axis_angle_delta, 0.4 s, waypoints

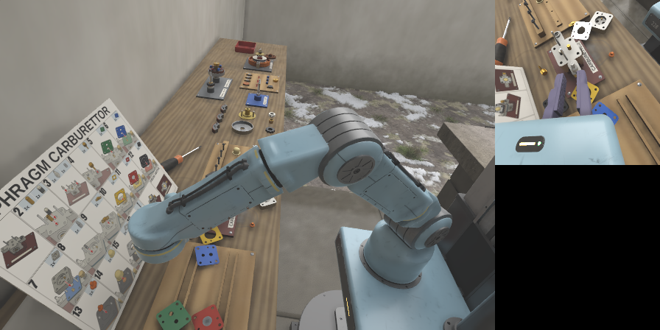R 552 77 92, -30 -82 -49, -94 34 0, 18. Camera 453 536 579, 5 -80 -60, -99 -12 8

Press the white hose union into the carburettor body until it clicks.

position: 0.0 -0.9 0.9; rotation: 0.92 -0.35 -0.16 17.2
